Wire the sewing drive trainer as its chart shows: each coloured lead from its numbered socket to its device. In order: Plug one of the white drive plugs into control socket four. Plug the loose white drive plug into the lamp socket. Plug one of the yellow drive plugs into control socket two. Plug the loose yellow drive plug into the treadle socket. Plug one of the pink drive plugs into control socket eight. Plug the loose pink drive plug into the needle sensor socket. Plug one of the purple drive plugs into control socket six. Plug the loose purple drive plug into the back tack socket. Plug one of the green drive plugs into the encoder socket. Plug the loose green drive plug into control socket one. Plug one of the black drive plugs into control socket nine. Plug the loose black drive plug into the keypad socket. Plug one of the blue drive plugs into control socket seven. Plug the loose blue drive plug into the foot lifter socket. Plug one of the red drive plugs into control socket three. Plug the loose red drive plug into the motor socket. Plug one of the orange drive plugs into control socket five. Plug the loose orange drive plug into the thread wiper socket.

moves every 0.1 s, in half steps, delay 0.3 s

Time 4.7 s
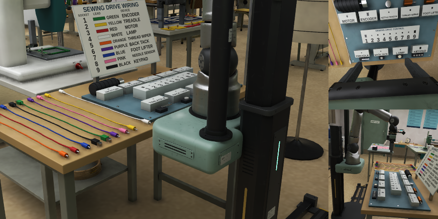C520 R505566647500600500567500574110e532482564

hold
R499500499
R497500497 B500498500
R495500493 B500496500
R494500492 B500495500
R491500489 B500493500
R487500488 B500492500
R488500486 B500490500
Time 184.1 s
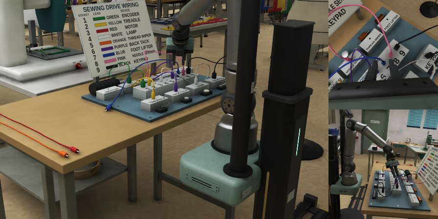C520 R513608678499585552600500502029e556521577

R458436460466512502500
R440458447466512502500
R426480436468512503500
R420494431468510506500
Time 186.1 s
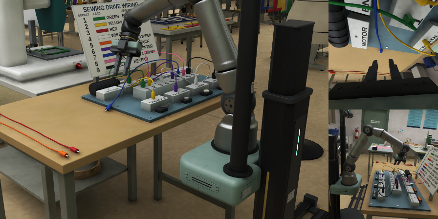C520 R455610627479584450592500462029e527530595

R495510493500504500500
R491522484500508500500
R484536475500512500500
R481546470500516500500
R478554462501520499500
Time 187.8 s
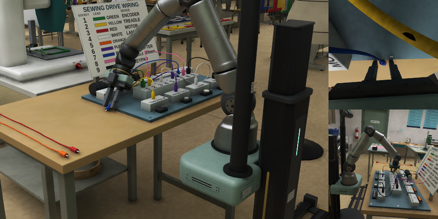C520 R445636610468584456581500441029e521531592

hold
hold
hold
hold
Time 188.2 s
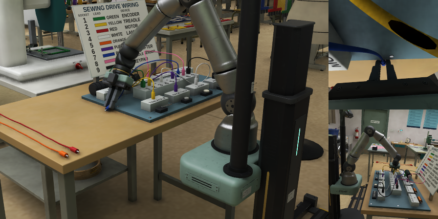C520 R445637609468584456581500441013e521531592

R500478503503500500500
R503456505504500498500
R509434511507498495500
R511420518509498492500
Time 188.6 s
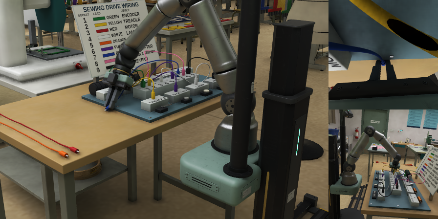C520 R445636609468584457581500441013e521531592

R515406522512498489500
R516402525515498489500
R517402529515498489500
R520404531515498489500
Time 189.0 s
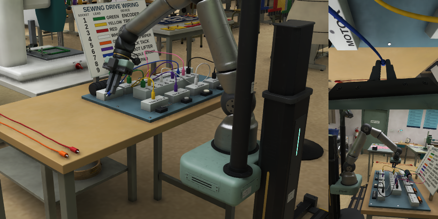C520 R447620613472588462581501441013e527528588

R526412542516496488500
R536420553518496486500
R543434568518498486500
R548450578519498488500
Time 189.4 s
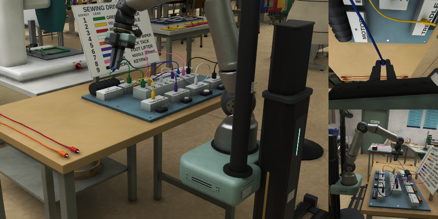C520 R452598619480594473582501443013e534525583

R553470588518496489500
R556484590518496489500
R559492593516498488500
R559496593516498488500
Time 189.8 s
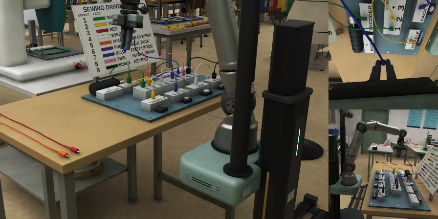C520 R462585635490599486583500445013e536524584

R556500593516498491500
R558498592516498491500
R559498593516498491500
R559498593516498491500
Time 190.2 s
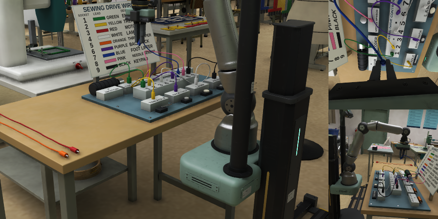C520 R475583656499600498585500447013e535525588

R558498592516498491500
R556498593518498489500
R556496593518498489500
R556496593516496491500
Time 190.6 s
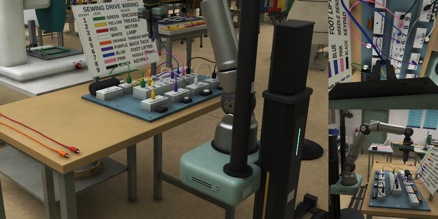C520 R488583677506599510585500448013e533527594

R559498593516496491500
R559498593516498491500
R558498592518498492500
R556504590519498490500
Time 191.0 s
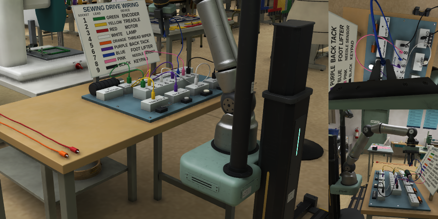C520 R501582698513597523587500450013e531530601

R551526584521498489500
R544554571522496487500
R528578547520496486500
R511594521519498488500
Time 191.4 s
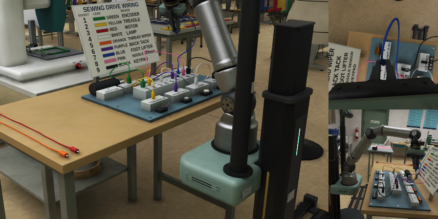C520 R514583718519591535587500451013e530534610

R502600507516498491500
R500596500512498492500
R499584499507498495500
R499568499
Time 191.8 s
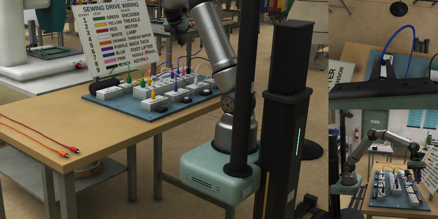C520 R519601727527583549588499453013e527537612

R500546500
R499530499
R500514497
hold
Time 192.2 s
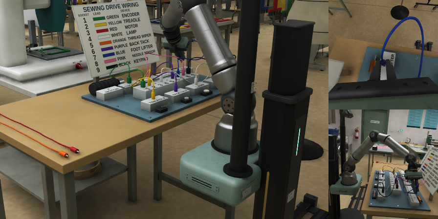C520 R519618727529580553589498454013e521539613

hold
R500502500
R500510500
R501518499
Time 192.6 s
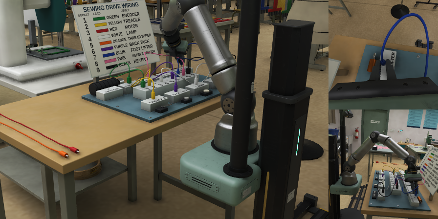C520 R519620727529580553589498454013e520540614

R501520499
R500518500
R500518500
R499522501
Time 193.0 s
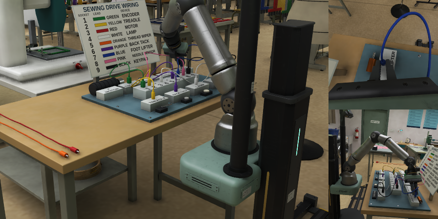C520 R519623727529580553589498454013e520541614

R499524501
R499524501
hold
hold
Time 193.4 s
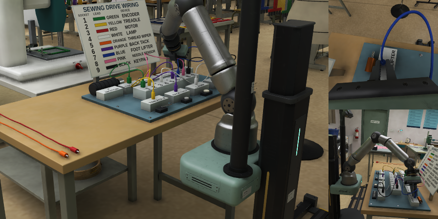C520 R519625727529579553589499454013e518542615

hold
R499510501
R500502500
R500498500
R500498500499500501511
